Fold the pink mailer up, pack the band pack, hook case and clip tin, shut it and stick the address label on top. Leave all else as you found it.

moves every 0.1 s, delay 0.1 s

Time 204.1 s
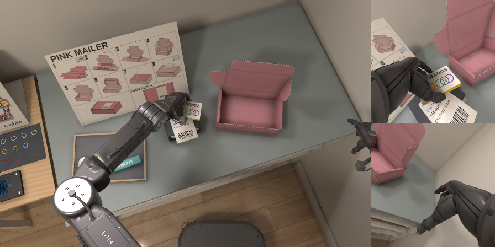C572 R636724317499599517492483598061t513489603i513589604m505537562r491533556l482533550e681665227 L512737344540591493483500401037t514494605i512427605m505462553r491464547l482465543e447678264

L563499513
L563500509e541507528
L564500505500499500500
L564500501t499485499i502515499
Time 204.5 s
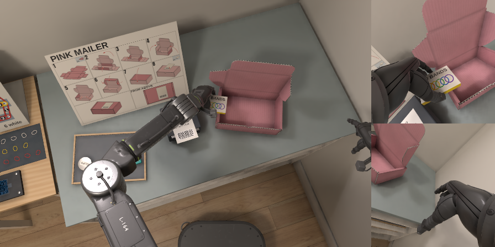C572 R636724317499599517492483598061t513489603i513589604m505537562r491533556l482533550e681665227 L534737348540591493484500401037t514494605i512427605m505462553r491464547l482465543e461681274

L564500498
L564501496
L564501496e549507516
L564504497501499500500e553506514
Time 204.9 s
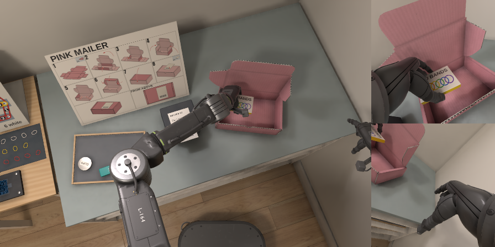C572 R636724317499599517492483598061t513489603i513589604m505537562r491533556l482533550e681665227 L556738348540591493484499401036t512494605i513427605m505462553r491464547l482465543e477684281

L560509500e556507510
L547524506e555513504
L531539511
L514547510
